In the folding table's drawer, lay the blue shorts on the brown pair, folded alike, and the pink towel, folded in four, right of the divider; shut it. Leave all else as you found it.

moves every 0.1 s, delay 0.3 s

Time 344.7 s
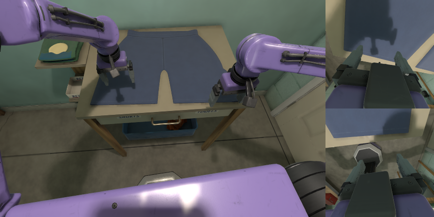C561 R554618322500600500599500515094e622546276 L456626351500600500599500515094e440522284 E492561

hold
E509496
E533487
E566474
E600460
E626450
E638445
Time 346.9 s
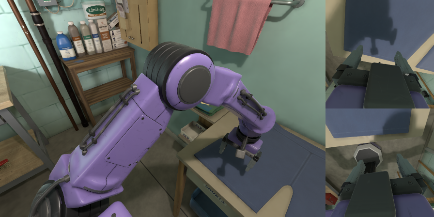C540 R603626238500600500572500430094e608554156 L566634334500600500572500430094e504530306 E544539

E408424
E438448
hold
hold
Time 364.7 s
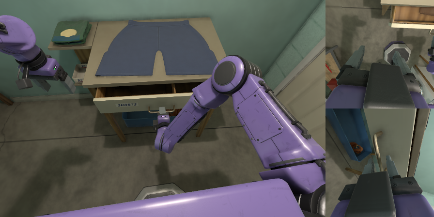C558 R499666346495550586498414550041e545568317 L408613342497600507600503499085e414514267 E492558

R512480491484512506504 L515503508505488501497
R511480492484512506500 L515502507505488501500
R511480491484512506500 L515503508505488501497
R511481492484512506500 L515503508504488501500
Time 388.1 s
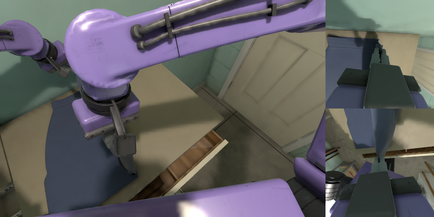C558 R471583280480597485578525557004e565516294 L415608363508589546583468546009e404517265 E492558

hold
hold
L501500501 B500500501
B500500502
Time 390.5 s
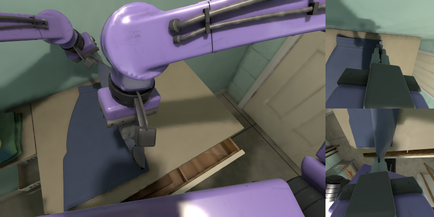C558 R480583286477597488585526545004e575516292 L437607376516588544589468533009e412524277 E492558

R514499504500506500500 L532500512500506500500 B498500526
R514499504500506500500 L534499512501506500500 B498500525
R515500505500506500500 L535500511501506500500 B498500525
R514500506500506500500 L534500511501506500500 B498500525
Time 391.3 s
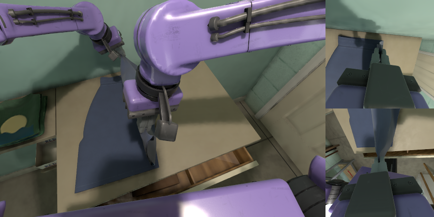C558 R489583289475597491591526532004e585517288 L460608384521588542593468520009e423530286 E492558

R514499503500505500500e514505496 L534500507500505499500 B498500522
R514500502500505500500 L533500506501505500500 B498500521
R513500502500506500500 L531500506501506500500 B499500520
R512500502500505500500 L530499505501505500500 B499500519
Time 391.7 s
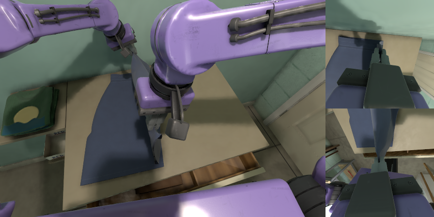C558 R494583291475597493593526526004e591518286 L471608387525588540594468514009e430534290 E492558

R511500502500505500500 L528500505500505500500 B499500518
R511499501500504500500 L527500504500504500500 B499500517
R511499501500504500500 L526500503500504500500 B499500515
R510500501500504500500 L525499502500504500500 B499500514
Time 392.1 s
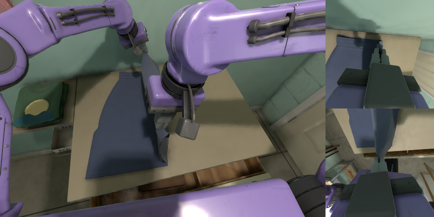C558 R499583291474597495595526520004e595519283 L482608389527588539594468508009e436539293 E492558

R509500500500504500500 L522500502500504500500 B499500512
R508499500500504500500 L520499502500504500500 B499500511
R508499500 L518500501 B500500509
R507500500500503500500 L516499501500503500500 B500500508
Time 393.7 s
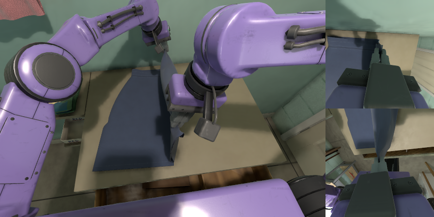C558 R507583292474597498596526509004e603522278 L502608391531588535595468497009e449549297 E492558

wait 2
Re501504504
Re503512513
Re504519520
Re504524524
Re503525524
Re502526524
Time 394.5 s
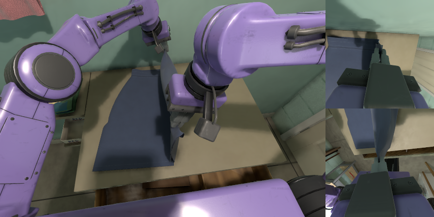C558 R507583292474597498596526509004e604525281 L502607391531588535595468497009e449549297 E492558

Re501526523
R498502499e498521519 L499501499
R494505499500500499500e493511515 L498503499500501499500
R490509498 L496505498500501498500
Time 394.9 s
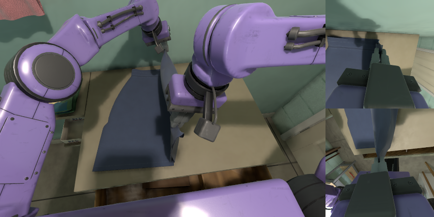C558 R507583292474597498596526509004e605534289 L502608391531588535595468497009e449549297 E492558

R487511498500500498500 L494506498501501497500
R485513498 L492507498501501497500
R484515498500500498500 L491508499501501496500
R483516499500500498500 L491509499500502496500
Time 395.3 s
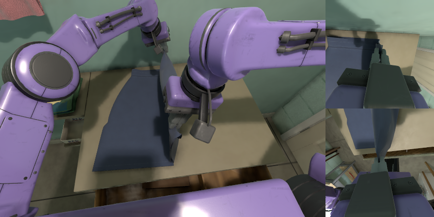C558 R505585292475597498596525509004e601536294 L501609391533588535594466496009e447548297 E492558

R482517499500500498500 L490510499500502496500
R481518498501500498500 L489511499500502496500
R480519497501500497500e472497514 L488511499500501496500
R479520497e470499514 L487511499500501495500
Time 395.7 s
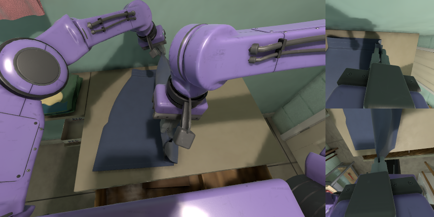C558 R499590291478598498597522509004e594534298 L498612391537586535592462494009e442547297 E492558

R478520498500500497500e468500514 L487511499500502495500
R478521498e468500512 L487512499500502495500
R477521498500500497500e466500511 L487513499501502495500
R477522498501500497500e465500510 L487512498501502495500
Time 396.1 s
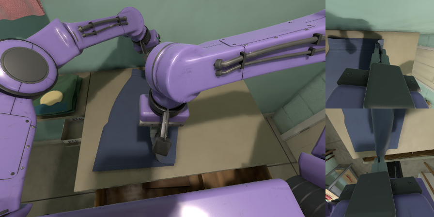C558 R491598290482598498598518509004e583533303 L493616390543584534590457492008e436549298 E492558

R476522498501500497500e464501509 L487512498501502495500
R476523497501500497500e464503508 L486512498500502495500
R476522497500500497500e464505507 L486513499500502495500
R477522498500500497500e465506506 L486513499500502494500
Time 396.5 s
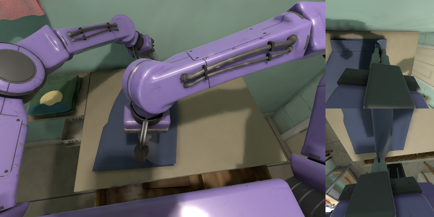C558 R484604290486599498599514509004e571533307 L489620390548581534587452490008e429551298 E492558

R477522498500500497500e466507505 L486513499501502494500
R477522498501500498500e466507503 L486513499501502495500
R477522497501500498500e467508502 L487512498501502495500
R478521498501500498500e467509500 L488512498500502495500
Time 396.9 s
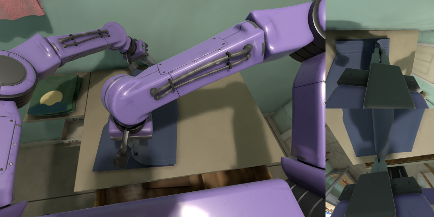C558 R476613289490599498599510509004e558535309 L485625390554577533584447488008e423556298 E492558

R479520498500500497500e469510500 L488512499500501495500
R479519498500500497500e470511499 L488512499500501496500
R480519498500500497500e472511498 L488511499500501496500
R481518498e473511497 L489510499501502496500
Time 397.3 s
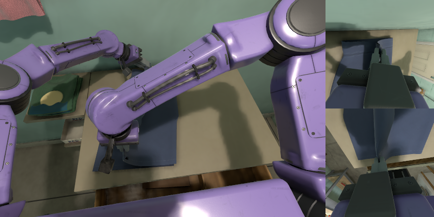C558 R468620288493600499599507509004e547538309 L480629389560574532580442486008e418562298 E492558

R482517498501500498500e475510496 L490509499501502496500
R483516498501500498500e479515499 L490509499501501496500
R485517498e480519500 L491510499500501496500
R486517499500500498500e483518500 L492510499500501497500
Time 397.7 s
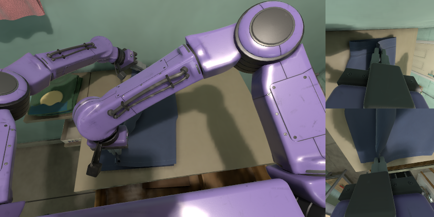C558 R461627288497600499600504509004e537542308 L476633389564570531577438484008e414566297 E492558

R487517499e483514498 L493510499500501497500
R490513499e486510497 L494507500
hold
R498503500 L499501499
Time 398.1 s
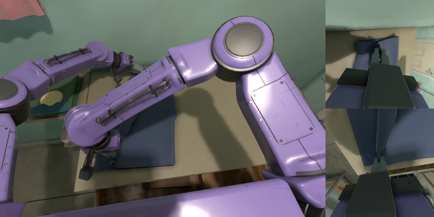C558 R456633287499600500600501509004e530548308 L473636388567567531574435483008e412570296 E492558

hold
hold
R500500500500500499500 L501500500
hold
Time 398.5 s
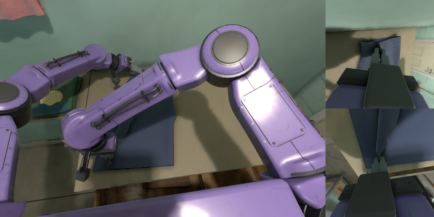C558 R453636287499600500600501509004e529549308 L472638388568567531573434483008e412572296 E492558

hold
L500500500
R500500499 L500500500500499503500
R499502499 L500501500499497509500
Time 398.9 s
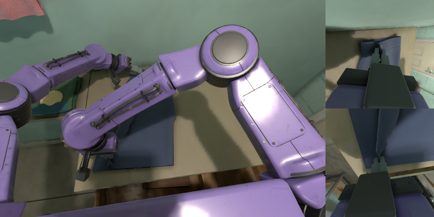C558 R453636287500600500600500509004e528549308 L472638388568567531573434483008e412572296 E492558

R499503499500500501500 L501502500499496514500
R499504499 L500501500499494517500
R499504500500500502500 L500502500498494517500
R498505500 L499501501498493518500
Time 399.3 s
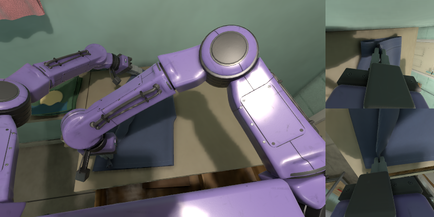C558 R453636287500600500600500509004e528549307 L472638388564570531577438484008e414568297 E492558

R498505499 L498502501498494518500
R498505499500500501500 L498501500499494518500
R498504499500500502500 L499501500499494518500
R498504500 L499501500499493518500
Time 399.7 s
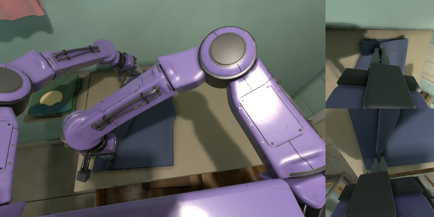C558 R453638287498600500600502509004e528550308 L472639389543584534590457492008e422558298 E492558

R498504500 L499501500499493518500
R498505500500500501500 L498501499499493517500
R498505499500500502500 L498500499499494517500
R498505500 L498500500498494517500
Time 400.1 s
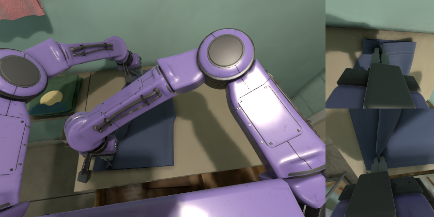C558 R452639287497600500600503509004e528551308 L471639389524590535597474499009e434552299 E492558

R497504500500500501512 L498499500498495515510
R494503500e498507501 L497500500499497509508
R492502499500500500513e496507500 L494500500500498504511
R491500499e495505499 L492500499
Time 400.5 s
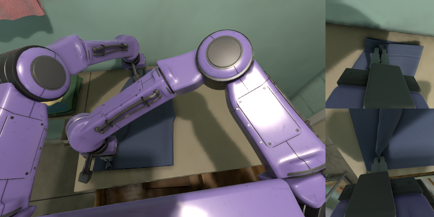C558 R451641287495600500599505509004e527551308 L471639389503594534600494507009e446551298 E492558

R491500499500500500512 L492500499500500500512
R491500499 L492500499
R491500499 L491500499
R490500499 L491500499
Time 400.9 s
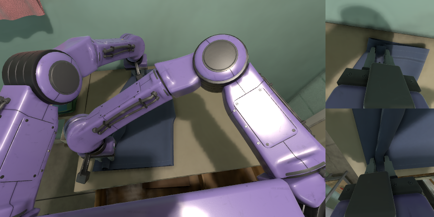C558 R449642287495600500599505509039e526554308 L469640388497594534600500509039e447551298 E492558

R491500499 L492500499
hold
hold
hold
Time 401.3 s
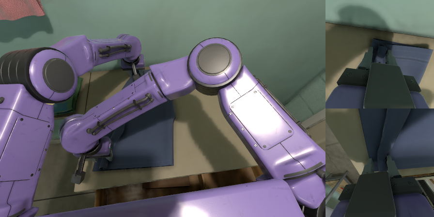C558 R446642286495600499599505509040e523554306 L466640388497594534600500509040e445550298 E492558

hold
hold
hold
hold
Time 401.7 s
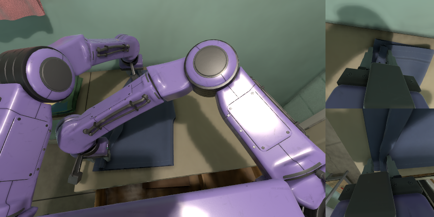C558 R445642286495600499599505509040e522555306 L465640388497594534600500509040e445550298 E492558

Re503509504
Re506521508
Re509532511
Re511539511
Re509541509
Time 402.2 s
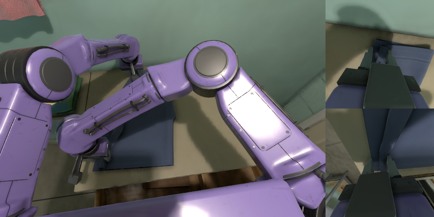C558 R445642286495600499599505509040e523557307 L465640388497594534600500509040e445550298 E492558

R498500500e505536504 L498500500
R493500499e498525499 L494499499
R489500499 L490500499
R486500498 L488500498
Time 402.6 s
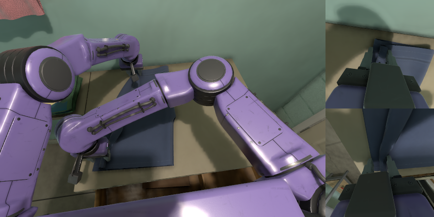C558 R444642286495600499599505509040e526571310 L465640388497594534600500509040e445550298 E492558

R485499498 L488499499
R486499499 L488498499
R486499499 L488499499
R486499499 L488499498
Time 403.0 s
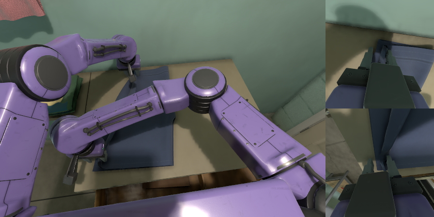C558 R441642286495600499599505509040e523574308 L462640388497594534600500509040e443549298 E492558

R487499498 L489499499
hold
hold
hold
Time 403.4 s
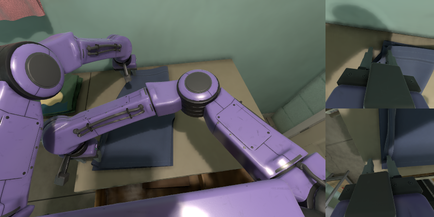C558 R435641285495600499599505509040e519574306 L457639387497594534600500509040e440547297 E492558

hold
hold
hold
R502485501500500501506e503496503 L497484496500500500506
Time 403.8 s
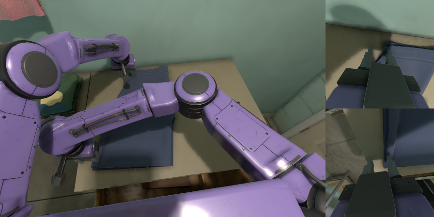C558 R435641285495600499599505509040e518573305 L457639387497594534600500509040e439547297 E492558

R505470503501500501507e509487507 L495468491501500500507
R513461507502500503500e518481512 L489457486502499500500e487460482
R522465509503499504500e527480516 L484458481503499501500e484459478
R532474514504498505500e540485520 L477462477503499501500e483459474
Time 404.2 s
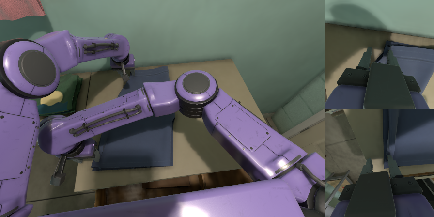C558 R436637286495600500599506509047e520572306 L456635386497594534600500509047e439543295 E492558

R539479518504498506500e547490521 L473466475504499501500
R543483520504498507500 L470468474505499500500
R545484520505498507500 L470469473505499501500
R545484520505497507500e559496513 L469468472505499501500
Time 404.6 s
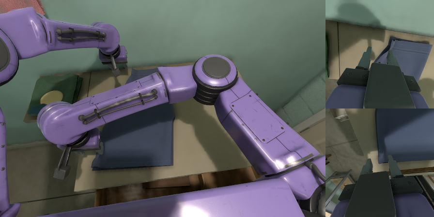C558 R445626290488599504599511511047e532566313 L449621379496592538600500510047e434528287 E492558

R545484521505497507500e561499509 L469469472505499501500
R544484522505497507500e559501504 L469469473505499500500
R543483523506497506500e558499500 L469469473505499501500
R540481526508496504500e554498497 L469469473505499501500
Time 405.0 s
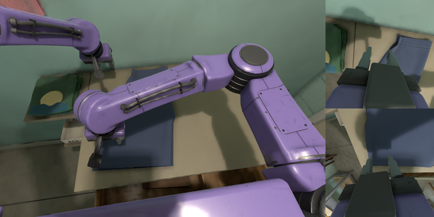C558 R460620297479597509597520515047e552564318 L438610369495589545599500511047e428516275 E492558

R537478529509495502500e548496494 L469468472505498501500
R535477533510495500500e543495492 L469469472505498500500
R532477534510495499500 L470470474505499501500
R526479530509495498500 L474474478504499501500
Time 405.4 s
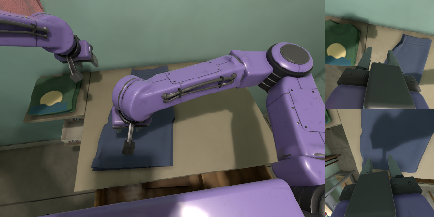C558 R474614306472595516595524521047e571564317 L428599360494586550599500512047e422507261 E492558

R520483524508496499500 L479480482e476498470
R517486519506497499500 L485486485501500500500e454511475
R516488518506497499500 L487487487501500500500e424532476
R519485522507497499500 L488489492502499500500e430535482
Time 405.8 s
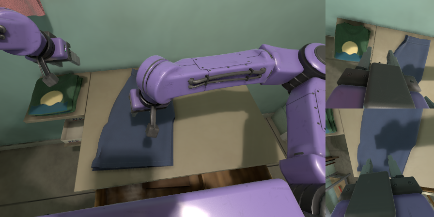C558 R484606317471593525593521530047e583562314 L419589352492583555599500513047e417504248 E492558

R523480527509496499500 L490491497e456525490
R521483523507496499500
R514490514
hold
